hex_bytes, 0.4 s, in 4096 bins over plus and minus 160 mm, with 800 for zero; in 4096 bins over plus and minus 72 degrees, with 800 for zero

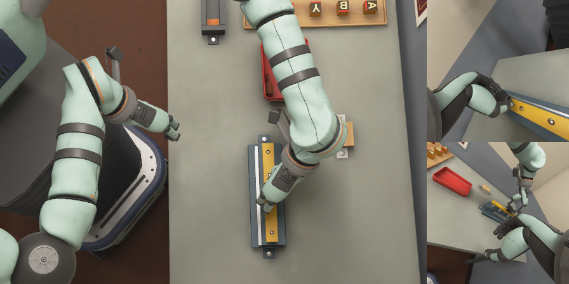R -103 1081 241, 0 100 0, 91 0 -40, 34, tips 13 16 104, 18 62 105, 4 63 106. L 109 1121 126, 0 100 0, 52 0 86, 22, tips 24 -23 103, 19 -58 105, 3 -56 104. Base. Camera 1223, 0 98 19, 100 0 0

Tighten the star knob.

8008008008008008009298008008008008008008008008007F88007FA8058036D2B438B29B88C380D6FC8507E572685D800800800
